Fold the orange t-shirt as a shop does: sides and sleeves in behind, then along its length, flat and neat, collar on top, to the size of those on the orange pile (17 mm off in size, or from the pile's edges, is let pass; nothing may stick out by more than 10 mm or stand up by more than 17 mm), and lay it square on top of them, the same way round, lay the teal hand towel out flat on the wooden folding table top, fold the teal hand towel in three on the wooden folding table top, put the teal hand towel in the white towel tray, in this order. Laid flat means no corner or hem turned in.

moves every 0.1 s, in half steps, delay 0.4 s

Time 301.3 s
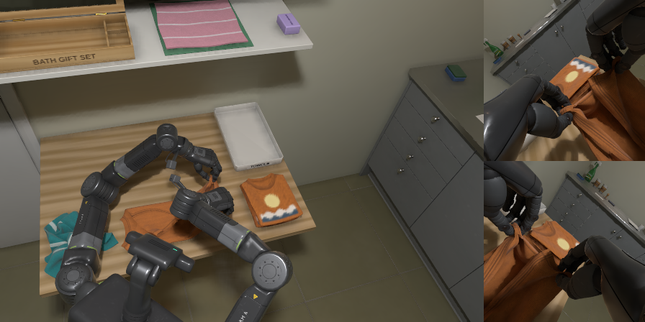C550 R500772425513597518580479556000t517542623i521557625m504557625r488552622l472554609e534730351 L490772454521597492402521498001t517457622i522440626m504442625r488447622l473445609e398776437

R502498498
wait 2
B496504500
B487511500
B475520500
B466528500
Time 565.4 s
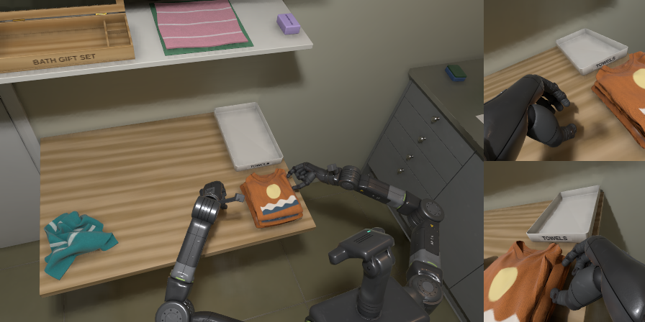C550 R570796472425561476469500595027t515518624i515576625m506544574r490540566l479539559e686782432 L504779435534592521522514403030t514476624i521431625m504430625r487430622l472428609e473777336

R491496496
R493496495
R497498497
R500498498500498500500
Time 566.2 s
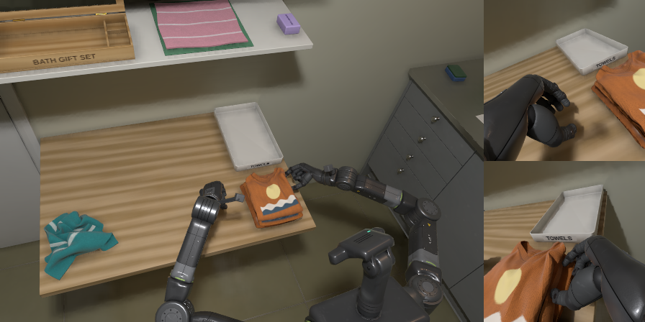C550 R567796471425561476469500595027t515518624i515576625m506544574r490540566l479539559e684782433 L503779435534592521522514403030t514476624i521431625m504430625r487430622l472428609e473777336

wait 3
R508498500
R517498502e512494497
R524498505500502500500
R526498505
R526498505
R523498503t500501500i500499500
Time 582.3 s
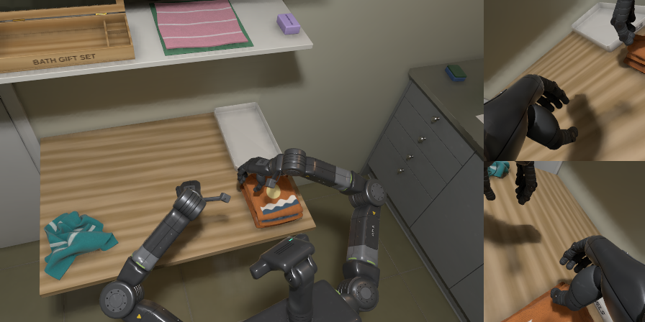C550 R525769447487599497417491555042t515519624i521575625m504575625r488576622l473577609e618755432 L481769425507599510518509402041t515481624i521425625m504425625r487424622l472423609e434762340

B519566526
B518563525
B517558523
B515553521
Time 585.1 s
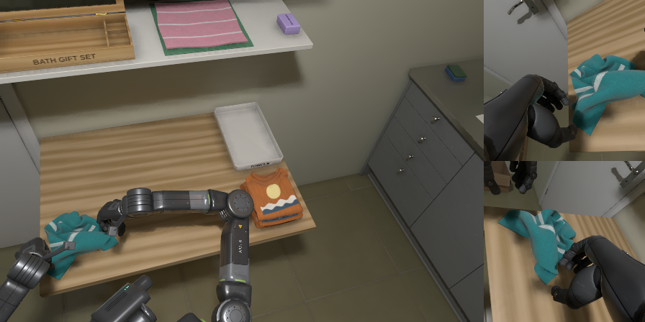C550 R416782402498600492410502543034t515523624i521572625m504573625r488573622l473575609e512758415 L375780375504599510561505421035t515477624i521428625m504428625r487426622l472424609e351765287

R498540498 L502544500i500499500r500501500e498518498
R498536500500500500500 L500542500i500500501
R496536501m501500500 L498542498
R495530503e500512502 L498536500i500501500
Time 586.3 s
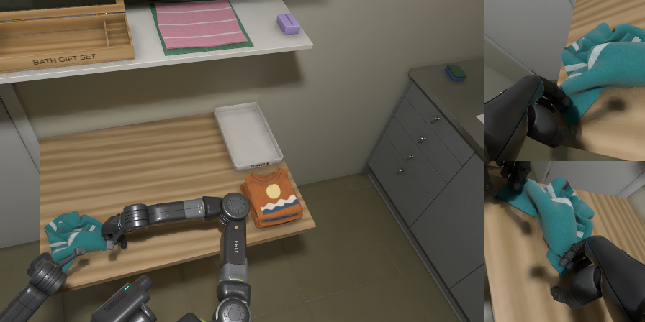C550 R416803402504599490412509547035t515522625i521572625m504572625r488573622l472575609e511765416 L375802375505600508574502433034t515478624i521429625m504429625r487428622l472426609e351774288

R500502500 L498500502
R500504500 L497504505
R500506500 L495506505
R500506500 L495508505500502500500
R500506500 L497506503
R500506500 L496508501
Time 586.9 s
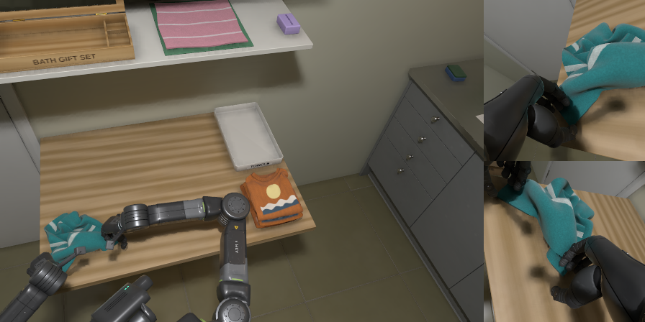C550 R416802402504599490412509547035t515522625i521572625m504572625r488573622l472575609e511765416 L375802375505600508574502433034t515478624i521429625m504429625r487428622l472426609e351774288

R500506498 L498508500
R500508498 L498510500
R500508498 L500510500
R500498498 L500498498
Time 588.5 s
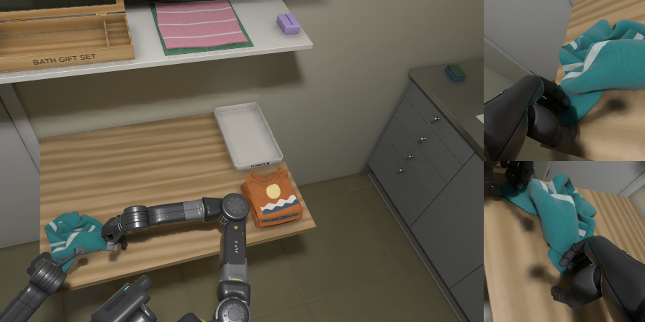C550 R415805403504599490412509547035t515522625i521572625m504572625r488573622l472575609e511766416 L373805377505600508574502433034t515478624i521429625m504429625r487428622l472426609e351776288

Lt501483496i500508498m500504499l500505500
R502504498 Li500507499m500504499r500503500l500503500
Rm500502501 Lt500494499m500503500r500503500l500503500
L502504500t500502501i500500501r500503500l500503500
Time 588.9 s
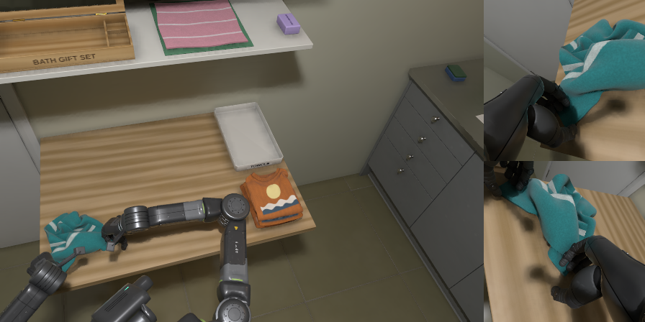C550 R415805403504599490412508547035t515522625i521572625m504572625r488573622l472575609e511767416 L373805377504600508574502433030t515476624i521431625m504430625r487431622l472429610e351776288

Ri500500501 Lt500505502m500501501r500503500l500503500
Lt499505502r500503500l501503500
Lt499504501
L502504498t500503501i500499501
Lt500503501i500498501
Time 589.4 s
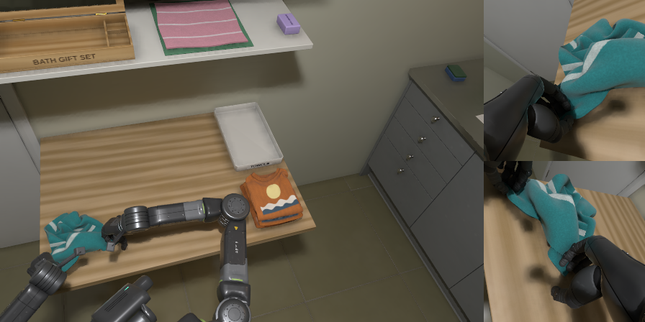C550 R415805403504599490412508547035t515522625i521572625m504572625r488573622l472575609e511767416 L373806377504600508574502433012t516463622i521438624m504434624r487437622l472435610e351776288

R503504495 Lt500503501m500500501r500497500l500497500
R505504493 Lt500503501i500497500r500495500l500495500
R506504490m501502502 Lt500501500i500498500m500498501r500496500l500496500
R506502489i500500499 Lt500499500i500500501r500501500l500501500
R505504487 Li500499500
R507504486m500501501 Lt501490498i500503499m500501501r500503500l500503500
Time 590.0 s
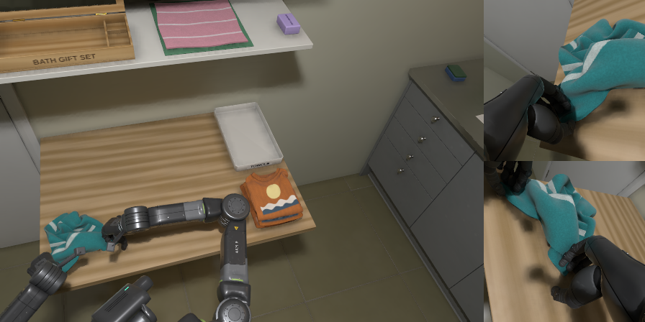C550 R415805403504599491412508547035t515522625i521572626m504572625r488573622l472575609e511767416 L373806377504600508574502433019t515470624i521437625m504435624r487438622l473436610e351776288

R507504486 Lt501482494i500508497m500504499r500502500l500502500
R507502486 Lt503474490i499513496m500506499
R507502484 Lt502479490i499512496m500506498r500502500l500501500
R507502484 Lm500505499l500502500
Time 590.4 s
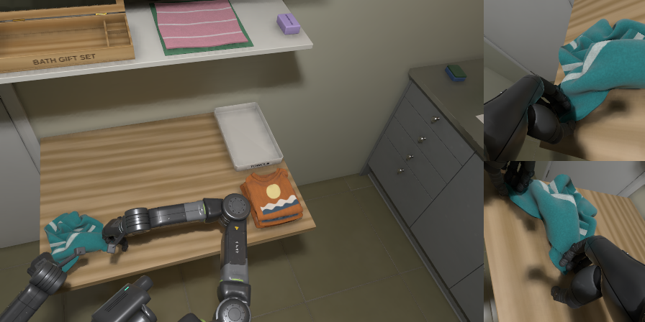C550 R416805401504600491412508547036t515522625i521572625m505573626r488573622l472575609e512767416 L373806377504600508574502433019t515469624i521436625m504434624r487437622l473435610e351776288

R507502486m499500500 Lt502483491i500512496r500502500
R507504486 Lt502482492m500504500l500502500
R506502489m500499500 Li500513496r500502500
R506502489 L502504498t502482491m500504499l500502500
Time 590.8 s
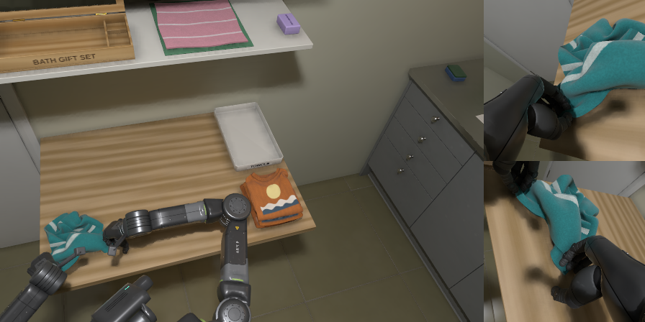C550 R417805399504599491412508547036t515522625i521572625m504573626r488573622l472575609e512766416 L373806377504600508574502433001t516456621i520441624m504439623r487440622l473437610e351776288

R504502491 Lt502481491i499514495m500505499r500502500l500502500
Li499515495
R501504496
Lt502480490m500505499r500501500l500501500
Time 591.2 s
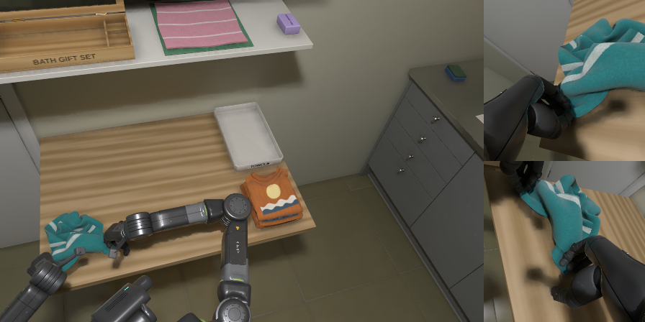C550 R418805397504599490412508547036t515522625i521572625m504573625r488573622l472575609e512766416 L373806377504600508574502433000t517455621i521441624m504440623r487442622l472439610e351776288

Lr500502500l500502500
Lt502479490i499516495
Li499516494m501505498
Ri500500501 L502504498498500500500t502478489l500501500
Li498516494r500501500
hold
R503502495498500500500
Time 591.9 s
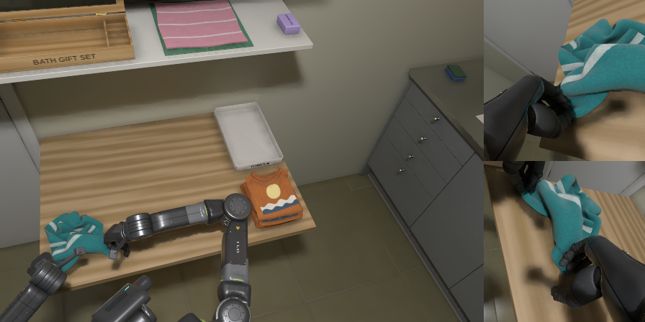C550 R419805397504599490412508547035t515522625i521572625m504572625r488573622l472575609e513766416 L373806377504600508574502433000t517456622i522442625m504443623r487445622l472443610e351776288

R503498493500502500500 L502502498502502498500
R505492493500504502500 L500498498503506495500m500505499
R507484492503506503500 L499496496505508493500
R507478494501506504500 L499492496506508490500i499517493m500505498l500501500
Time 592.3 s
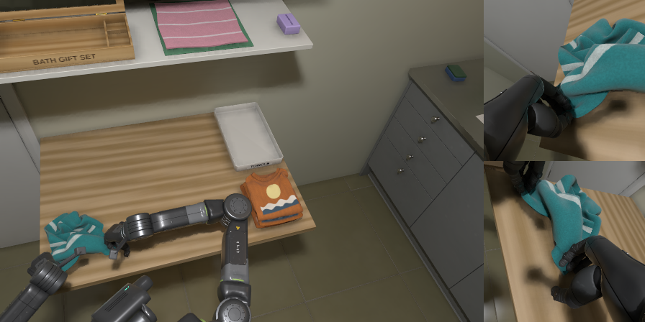C550 R419805397504599490412508547035t515522625i521572626m504572625r488573622l472575609e513766416 L373806377504600508574502433000t516456622i521442625m504443623r487446622l472444610e351776289

R507474494503506505500i500500499m500500499 L499488496508510490500t503477488m500505498r500501500
R507474494503508505500t500499499i500501499m500501499r500501500l500501500 L499486496508510490500
R509474496503510505500t500499500 L499486496508512490500
R510474498503512505500t500499500i500501500 L499488496510512490500
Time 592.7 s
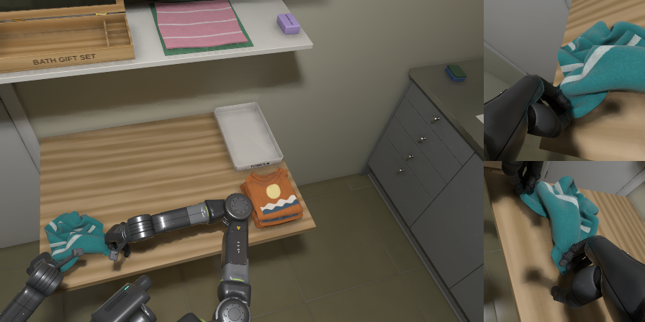C550 R419804396502600491413506550036t515522625i521572626m504572626r488573622l472575609e513766416 L373805377508599510571502430000t516456622i521442625m504444624r487446621l472444610e351777287

R508474500503520503500 L497488497511516485500
R509472502501532504500 L497490497512518481500
R507474505500538502500 L495490497512520479500
R510476506500540502500 L493490495512522479500
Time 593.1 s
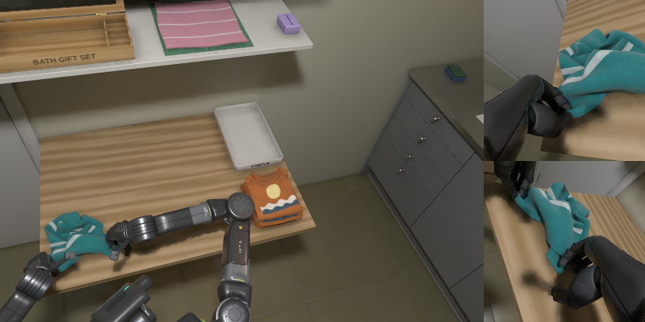C550 R421799395498600493416502555037t515521624i521573625m504573625r488573622l472575609e515764416 L373803377515598514566501425000t516456622i520442625m504444624r487447621l472445610e349778283

R510478508500540500500 L493492495512522479500
R510478510500538500500 L493492495512520479500
R509480512500536500500 L493492495510518481500
R509484512500532502500 L492494493509516484500
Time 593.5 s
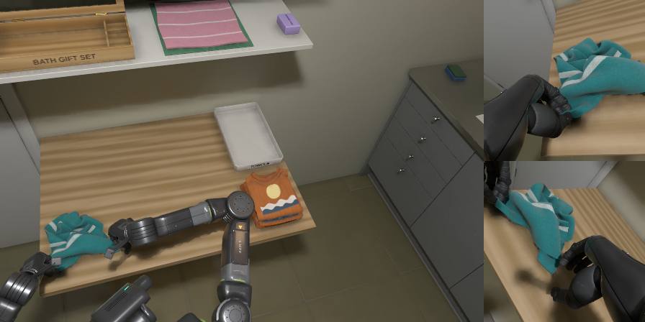C550 R422794396494600495429500571038t515521624i521573625m504573625r488573622l472575609e514761415 L373801376529594519557499418000t516456622i520442625m504444623r487447621l472445610e348782276

R506486511500528502500 L495494495507514486500
R506488509502522500500 L495498497506510489500
R503492505502514500500 L498496498505506493500
R502496502500506500500
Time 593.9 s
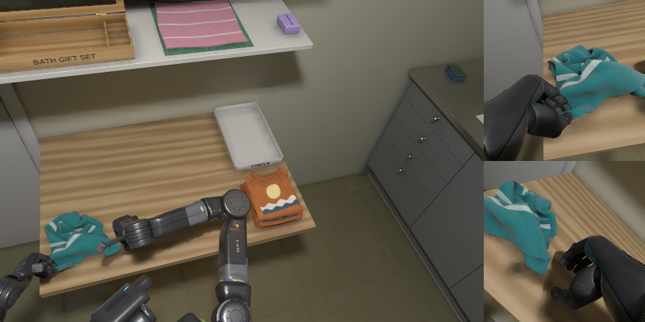C550 R424790399492600496449500586038t515521624i521573625m504573625r488573622l472575609e510757415 L372800376543588521545499411000t516456622i520442625m504444623r487447621l472445610e348785271

hold
hold
hold
hold
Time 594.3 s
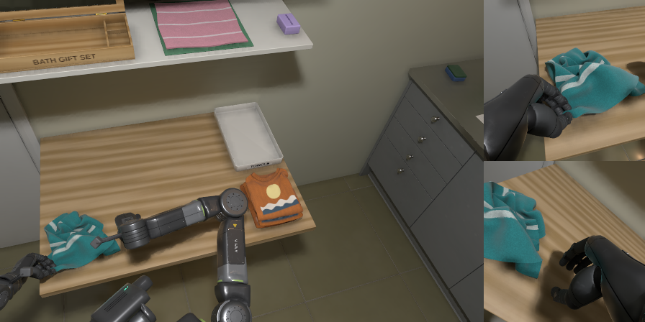C550 R424789401491600498461499592038t515521624i521573625m504573625r488573622l472575609e508755414 L371799375550584521539500408000t516456622i520442625m504444623r487447621l472445610e348788269

R500498498500506500500
R497498497500514500500e483488496
R495498497502522500500
R495498497502524500500e469474488
R495500495500528498500e471468488
R493500495500530498500e470462486
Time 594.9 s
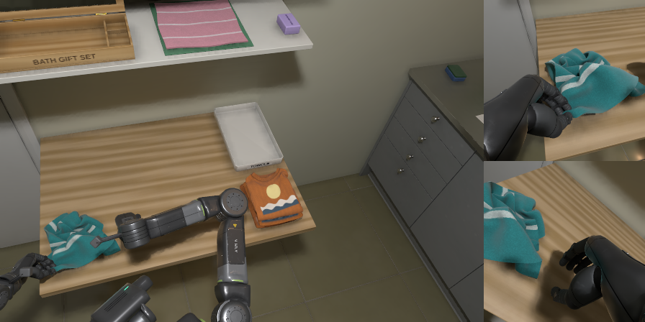C550 R424789401491600497462499593038t515521624i521573625m504573625r488573622l472575609e508755414 L371799375550584521539500408000t516456622i520442625m504444623r487447621l472445610e348788269

R493502497500532500500e467458479
R493502497502532500500e467460479
R493504497502536500500e462460475
R491506496500536498500t500501500e460462474
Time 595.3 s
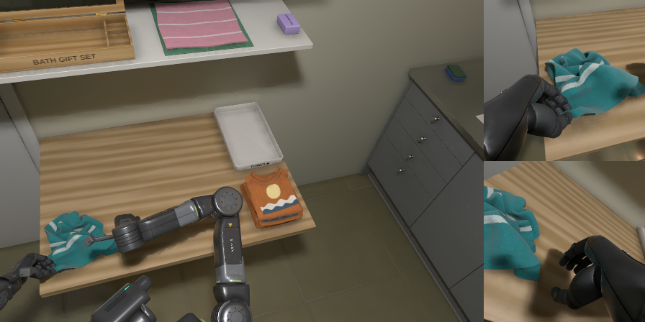C550 R423789400492600499477499597038t515521624i521573625m504573625r488573622l472575609e503750412 L371799375550584521539500408000t516456622i520442625m504444623r487447621l472445610e348788269

R491506496500538498500m500499500e459460470
R491506498500538500500e459464470 Le500496500
R493506497502538500500e459470470
R493508497502536500500i500501500m500501500r500499500l500499500e458468466
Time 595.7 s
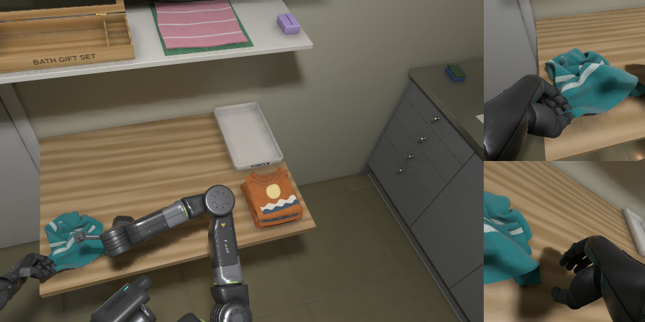C550 R421790400492600502499498600038t515521624i521573625m504573625r488573622l472575609e497742408 L371799375550584521539500408000t516456622i520442625m504444623r487447621l472445610e348788269

R491510498500532498500i500499500m500500501e460474468
R492510500500528498500e465476469
R492514500500526498500m500499500e467482472
R494514499500524500500e467484472
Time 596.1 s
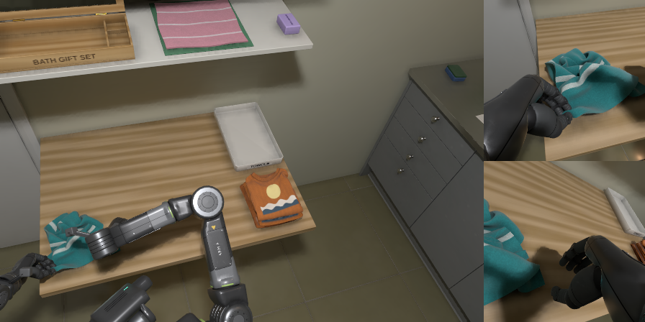C550 R419791399493600503525498597036t515521624i521573625m504572625r488573622l472575609e489735402 L371799375550584521539500408000t516456622i520442625m504444623r487447621l472445610e348787269

R494516499500524500500e467496481
R494518501500522500500e471508490
R494518501500520500500
R496518501500518500500
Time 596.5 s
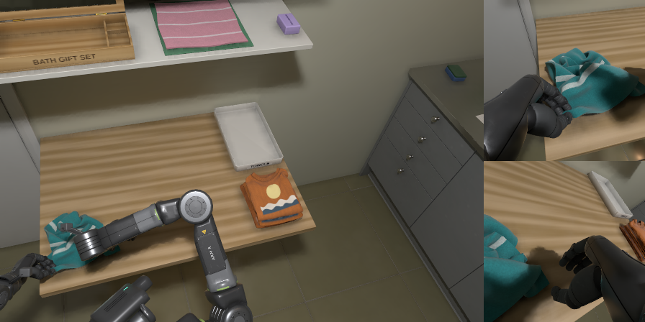C550 R417794399496600505544498590036t515521624i521572625m504572626r488573622l472575609e482730396 L371799375550584521539500408000t516456622i520442625m504444623r487447621l472445610e348787269

R498514500498516500500
R498510500498514500500
R500506500
hold
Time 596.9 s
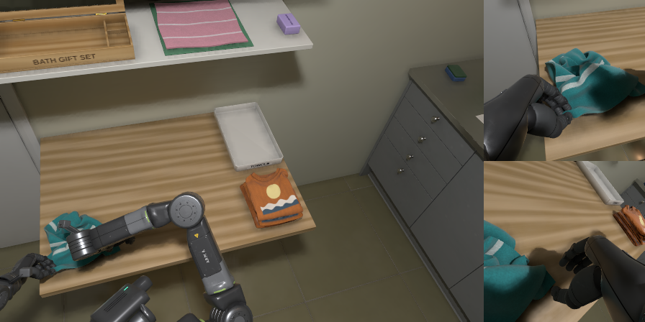C550 R416798400496600505557498582036t515521624i521572625m504572625r488573622l472575609e477730393 L371800375550584521539500408000t516456622i520442625m504444623r487447621l472445610e348788269

hold
hold
hold
hold
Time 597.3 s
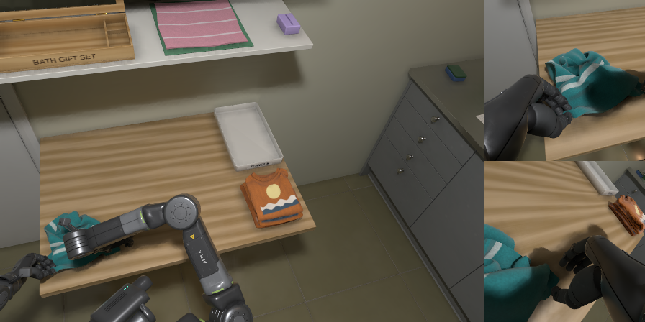C550 R415800400497600505564498577036t515521624i521572625m504572625r488573622l472575609e474732393 L371799375550584521539500408000t516456622i520442625m504444623r487447621l472445610e348788269

R504498501
hold
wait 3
R500502500500502500500
R500508500
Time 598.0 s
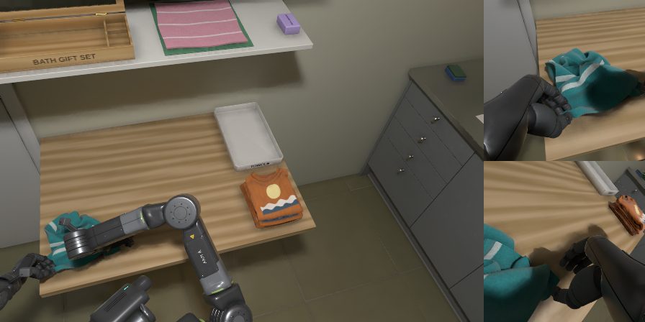C550 R415800400497600505564498577036t515521624i521572625m504572625r488573622l472575609e474732393 L371799375550584521539500408000t516456622i520442625m504444623r487447621l472445610e348788269

R500512500
R500512500
R498510500
R498510500
R498510500
R498510500
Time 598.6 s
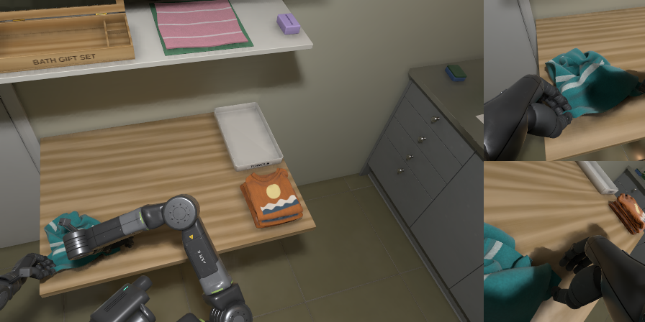C550 R415802400497600505565498576036t515521624i521572625m504572625r488573622l472575609e474733393 L371799375550584521539500408000t516456622i520442625m504444623r487447621l472445610e348788269

R498508500
R500508500
R502508500
R502510500
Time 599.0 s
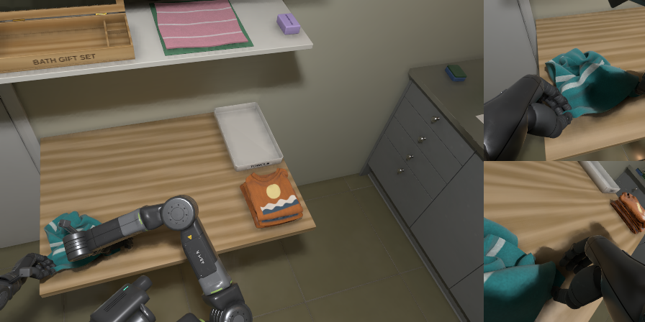C550 R414804400497600505565498576036t515521624i521572625m504572625r488573622l472575609e472734393 L371799375550584521539500408000t516456622i520442625m504444623r487447621l472445610e348788269

R502498500
hold
hold
hold
